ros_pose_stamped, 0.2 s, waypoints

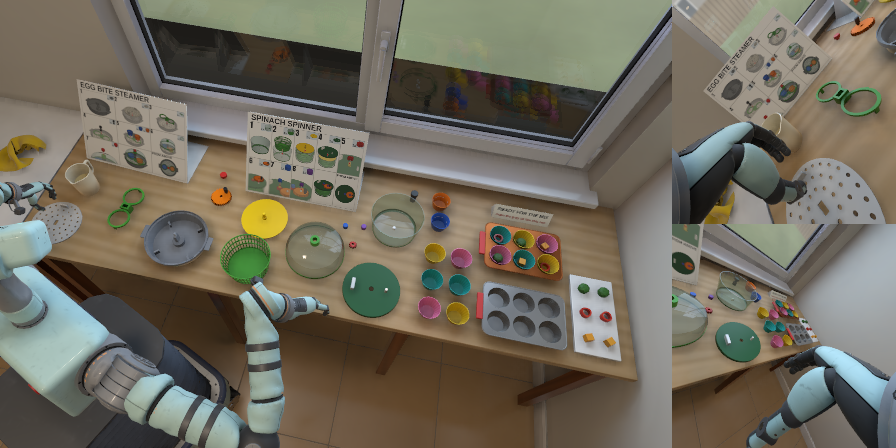R 421 -430 281, 0 -1 -100, 77 -64 0, 81, tips 13 -10 103, 18 89 104, 3 90 105. L 274 517 136, 0 0 -100, -97 -25 0, 36, tips 13 -16 104, 18 -64 105, 3 -65 105. Base. Camera 144 -679 1354, 44 27 -86, 57 -82 3
right_pose: {position: {x: 0.4209, y: -0.4305, z: 0.2813}, orientation: {x: 0.906, y: 0.423, z: -0.002, w: 0.002}}
right_gripper: {position: 0.0806}
right_thumb: {thumb_x: 0.0127, thumb_y: -0.0105, thumb_z: 0.1033}
right_index: {index_x: 0.0178, index_y: 0.0891, index_z: 0.1042}
right_middle: {middle_x: 0.0034, middle_y: 0.0897, middle_z: 0.1052}
left_pose: {position: {x: 0.2745, y: 0.5169, z: 0.1361}, orientation: {x: 0.791, y: -0.612, z: 0.002, w: 0.001}}
left_gripper: {position: 0.0361}
left_thumb: {thumb_x: 0.0129, thumb_y: -0.0156, thumb_z: 0.1043}
left_index: {index_x: 0.0177, index_y: -0.0637, index_z: 0.1051}
left_middle: {middle_x: 0.0035, middle_y: -0.0648, middle_z: 0.1049}
base: {forward: 0.0000, left: 0.0000, turn_left: 0.000}

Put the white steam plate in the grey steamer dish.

right_pose: {position: {x: 0.4212, y: -0.4303, z: 0.2810}, orientation: {x: 0.906, y: 0.423, z: -0.002, w: 0.002}}
right_thumb: {thumb_x: 0.0126, thumb_y: -0.0103, thumb_z: 0.1033}
right_index: {index_x: 0.0178, index_y: 0.0890, index_z: 0.1043}
right_middle: {middle_x: 0.0034, middle_y: 0.0896, middle_z: 0.1053}
left_pose: {position: {x: 0.2823, y: 0.5488, z: 0.0997}, orientation: {x: 0.814, y: -0.581, z: -0.003, w: 0.001}}
left_gripper: {position: 0.0246}
left_thumb: {thumb_x: 0.0129, thumb_y: -0.0246, thumb_z: 0.1033}
left_index: {index_x: 0.0177, index_y: -0.0567, index_z: 0.1041}
left_middle: {middle_x: 0.0035, middle_y: -0.0606, middle_z: 0.1051}
